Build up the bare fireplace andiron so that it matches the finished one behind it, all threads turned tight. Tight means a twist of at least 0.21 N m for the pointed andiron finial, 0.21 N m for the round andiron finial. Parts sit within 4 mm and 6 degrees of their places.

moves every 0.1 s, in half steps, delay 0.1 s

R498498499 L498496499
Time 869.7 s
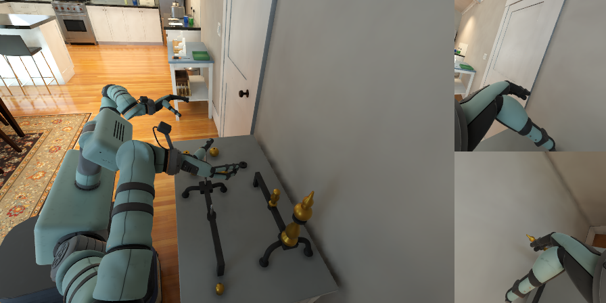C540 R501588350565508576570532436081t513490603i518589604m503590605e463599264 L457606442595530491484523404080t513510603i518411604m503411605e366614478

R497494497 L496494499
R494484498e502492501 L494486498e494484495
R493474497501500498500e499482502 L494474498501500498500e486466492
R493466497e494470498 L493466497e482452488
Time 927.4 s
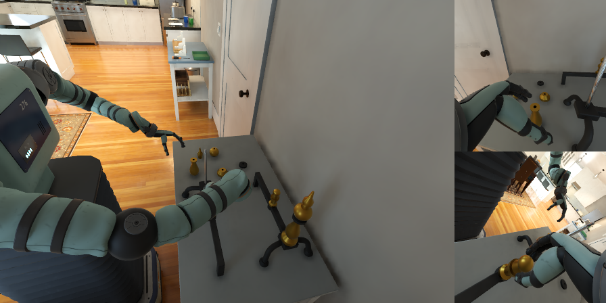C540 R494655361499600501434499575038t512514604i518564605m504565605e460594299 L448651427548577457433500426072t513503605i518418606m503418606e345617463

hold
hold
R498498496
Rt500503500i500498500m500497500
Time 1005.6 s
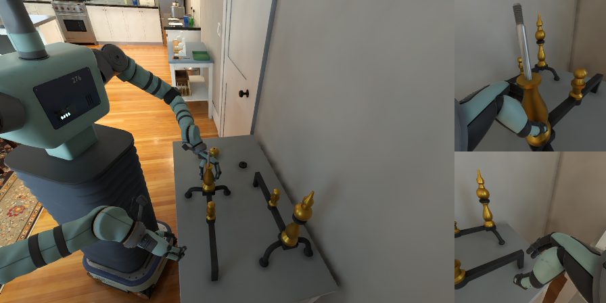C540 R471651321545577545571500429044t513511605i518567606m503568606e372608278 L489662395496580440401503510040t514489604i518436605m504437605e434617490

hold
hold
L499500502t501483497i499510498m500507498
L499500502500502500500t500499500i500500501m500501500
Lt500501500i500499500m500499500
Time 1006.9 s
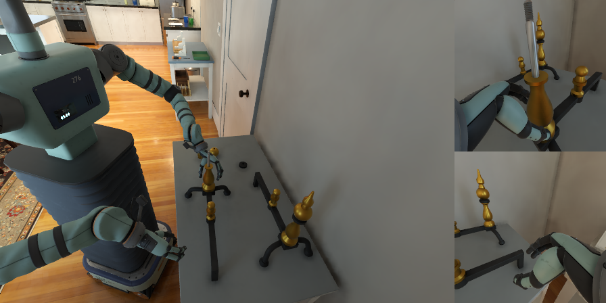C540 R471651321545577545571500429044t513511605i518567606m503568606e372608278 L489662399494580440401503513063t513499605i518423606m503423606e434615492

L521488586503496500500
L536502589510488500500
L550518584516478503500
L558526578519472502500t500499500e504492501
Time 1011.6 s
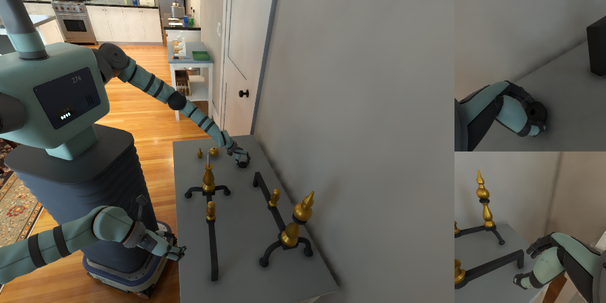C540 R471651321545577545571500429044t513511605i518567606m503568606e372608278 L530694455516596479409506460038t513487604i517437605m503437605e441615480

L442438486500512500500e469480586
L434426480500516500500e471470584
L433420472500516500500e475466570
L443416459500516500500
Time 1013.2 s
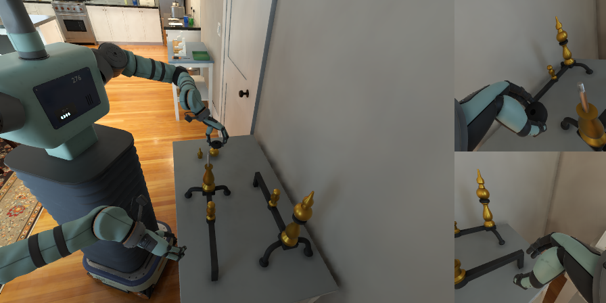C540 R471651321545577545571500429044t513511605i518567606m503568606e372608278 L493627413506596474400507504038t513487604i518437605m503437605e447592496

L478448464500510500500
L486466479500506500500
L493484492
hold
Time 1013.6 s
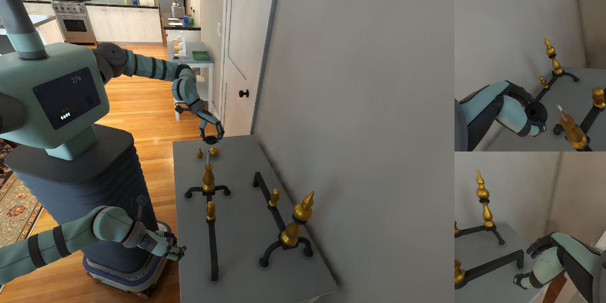C540 R471651321545577545571500429044t513511605i518567606m503568606e372608278 L489618406504596474401506510038t512487604i518437605m503437605e450589492

hold
hold
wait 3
L497496482
L495496465
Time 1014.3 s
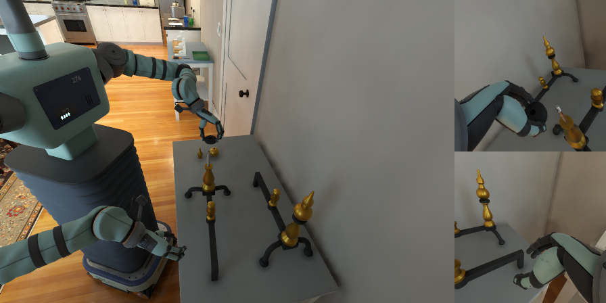C540 R471651321545577545571500429044t513511605i518567606m503568606e372608278 L489618405503596474401506510038t512487604i518437605m503437605e451590491

L496496461502500501500
L495498462
L495502471
L495508481
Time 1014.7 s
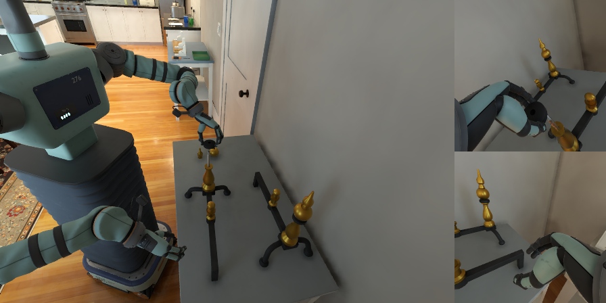C540 R471651321545577545571500429044t513511605i518567606m503568606e372608278 L489618397503597474401505510038t512487604i518437605m503437605e454591484

L496510492
L497508500
L497506503
L499506502
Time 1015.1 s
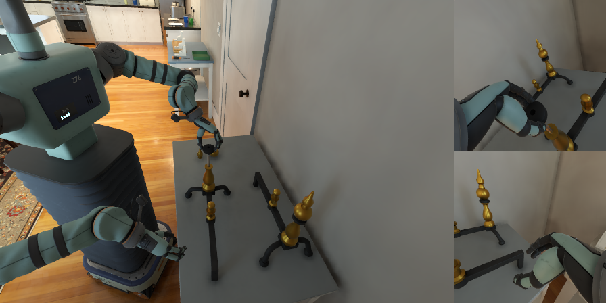C540 R471651321545577545571500429044t513511605i518567606m503568606e372608278 L488621395503597474401505510038t512487604i518437605m503437605e454593482

L499508502
L499510502
hold
hold
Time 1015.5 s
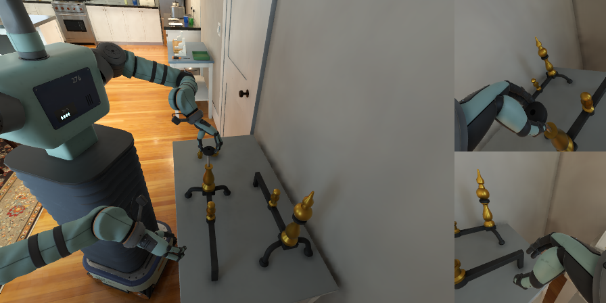C540 R471651321545577545571500429044t513511605i518567606m503568606e372608278 L489623395503597474401505510038t512487604i518437605m503437605e453594482

hold
hold
L496508502
L496520502
L499534502
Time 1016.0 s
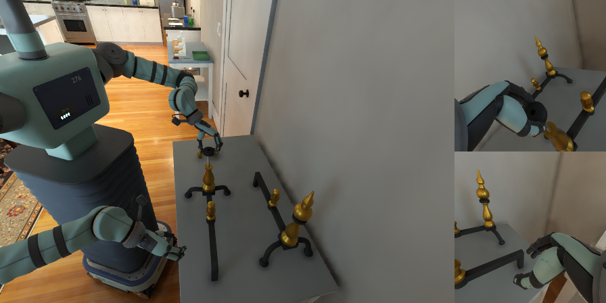C540 R471651321545577545571500429044t513511605i518567606m503568606e372608278 L488625395503597474401506510038t512487604i518437605m503437605e453596482

L499544502
L499550502
L499550502
L499540502
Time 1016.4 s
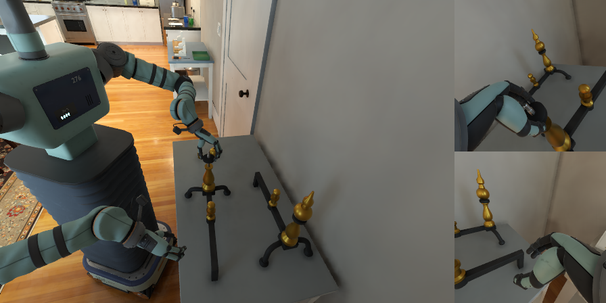C540 R471651321545577545571500429044t513511605i518567606m503568606e372608278 L488635395503597474401505510038t512488604i518437605m503437605e450602482

L497526500
L497512503m501507499
L497502503
hold
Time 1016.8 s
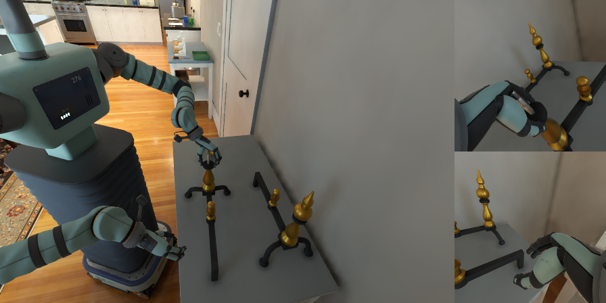C540 R471651321545577545571500429044t513511605i518567606m503568606e372608278 L488641395503597474401505510038t512487604i518437605m503437606e449604482

hold
L499498502t501486498i499507499m500505499
Lt500495500i500502500m500502500
L500498503500502500500t500501500i500499500m500499500
L499496507t500501500i500499500m500499500
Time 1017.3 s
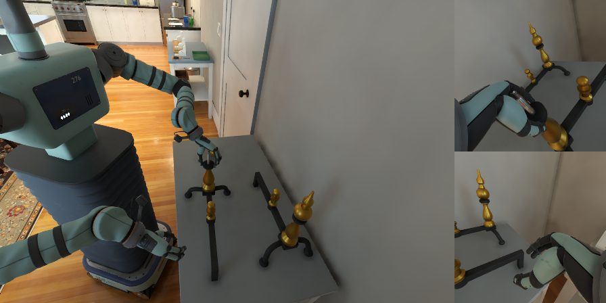C540 R471651321545577545571500429044t513511605i518567606m503568606e372608278 L488641395503597474401505510039t512488605i518437605m503436606e449603482

L501484521t500501500i500498500m500498500
L503470538t499502500i500498500m500497500
L503454559t499505500i500494500m500493500e496456553
L504450578t500509500i500489500m500489500
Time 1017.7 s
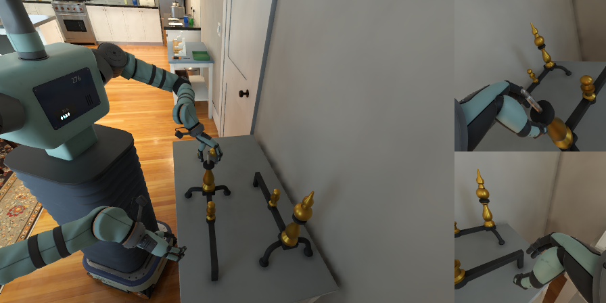C540 R471651320545577546571500429044t513511605i518567606m503568606e372608278 L489638399502597474401505511043t512490605i518434606m503434606e448601487

L502478589496494499500t500512500i500486500m500487500
L497514596490486500500t501508500m500490499
L495540596487482500500m500495499
L493556595487482500500i499499500
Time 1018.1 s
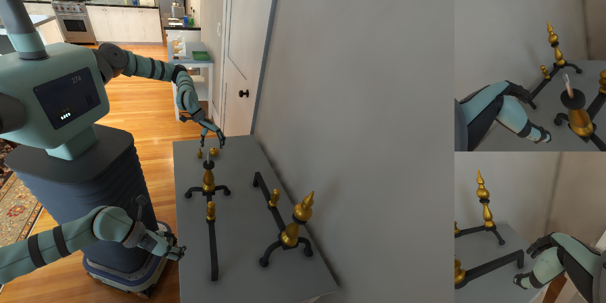C540 R471651321545577545571500429044t513511605i518567606m503568606e372608278 L490635420505595470400506504070t512502605i518420606m503420606e437593507

L493560592487482500500
L492560589487480500500
L492562589487480500500
L493562592486482499500
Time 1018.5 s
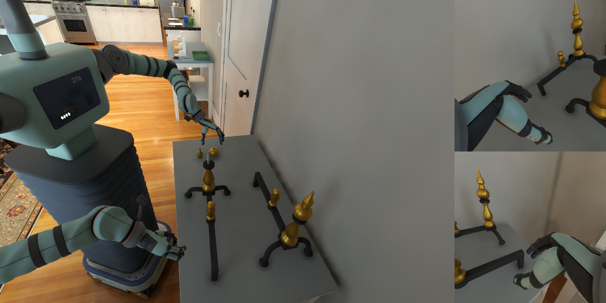C540 R471651321545577545571500429044t513511605i518567606m503568606e372608278 L489649440509592461401506489071t513503605i518419606m503419605e422594518

L493560592486482499500
L491560591487480500500e448506520
L492560589487480500500
L491560588486480499500
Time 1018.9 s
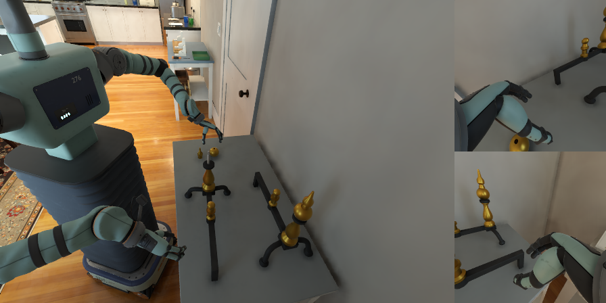C540 R471651321545577545571500429044t513511605i518567606m503568606e372608278 L488662460516587453403504475071t513503605i517419606m503419605e409595524

L491558585487480500500
L494552577490482500500
L495540560491486498500
L494526542494490498500
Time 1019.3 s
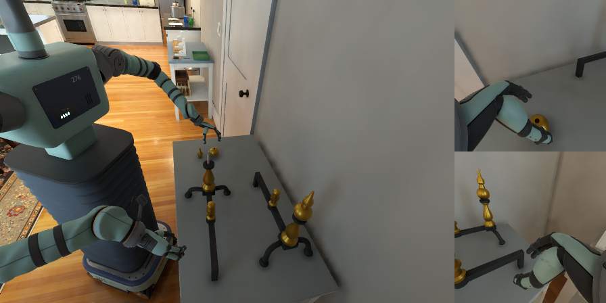C540 R471651321545577545571500429044t513511605i518567606m503568606e372608278 L487674476522583448407501463071t513503605i517419606m503419605e402600524

L495512522
hold
L498496499500500500500
hold
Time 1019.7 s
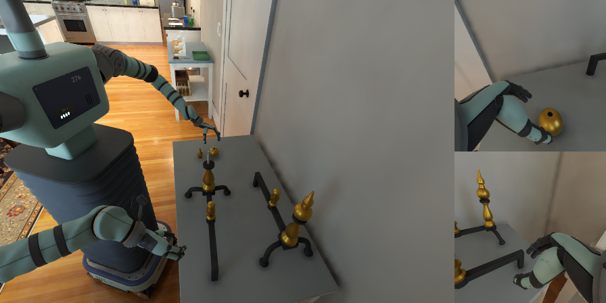C540 R471651321545577545571500429044t513511605i518567606m503568606e372608278 L486678482524581446409500459071t513503605i517419606m503419605e398603523

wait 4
L500494500
hold
L498496499
hold
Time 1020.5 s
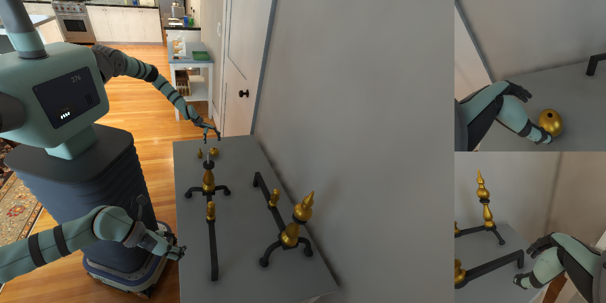C540 R471651321545577545571500429044t513511605i518567606m503568606e372608278 L486678482524581446409500459071t513503605i517419606m503419605e399603523

hold
L502512491
L505530481
L510540475
L511544473
